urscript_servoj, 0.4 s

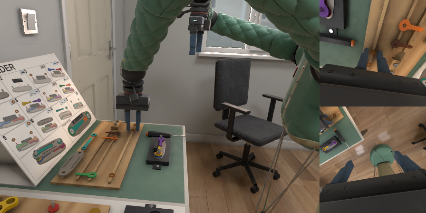R joints 105 22 -79 118 -71 97 -81, 537 84 1114, 0 0 -100, 0 -100 0, 110. L joints -52 135 33 115 105 -55 -22, 698 302 848, 0 0 -100, 96 27 0, 23. Torso joints 564. Base. Camera 359 993 1190, 31 -89 -32, -94 -34 4
servoj([1.8278, 0.3849, -1.3852, 2.0654, -1.2320, 1.7003, -1.4167]) # right
rq_move(0) # right
servoj([-0.9038, 2.3642, 0.5830, 2.0056, 1.8395, -0.9675, -0.3898]) # left
rq_move(202) # left
set_torso([0.564])
set_base([0.000, 0.000, 0.0000])

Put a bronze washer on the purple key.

servoj([-0.8975, 2.3624, 0.5846, 2.0068, 1.8444, -0.9733, -0.3913]) # left
rq_move(255) # left
set_base([0.000, 0.000, -0.0004])
